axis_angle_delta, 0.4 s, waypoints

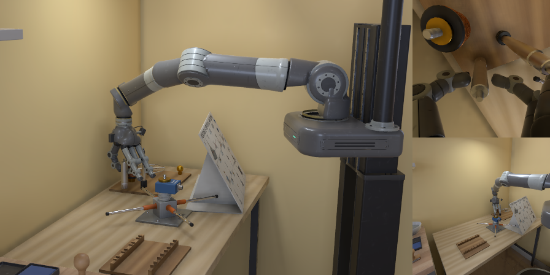R 677 -373 73, 0 0 -100, -67 74 0, 32, tips 0 -29 158, 30 119 162, 0 27 160, -30 122 159. Base. Camera 546 1617 656, -8 -97 -22, -100 8 2

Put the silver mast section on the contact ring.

position: 0.0 0.0 -1.2; rotation: -0.35 -0.92 0.17 0.3; gripper: 0.5; thumb: 0.0 0.8 -0.3; index: 0.0 0.4 -0.4; middle: 0.0 -1.6 -0.5; ring: 0.0 0.0 -0.1
base: 0.0 0.0 0.0
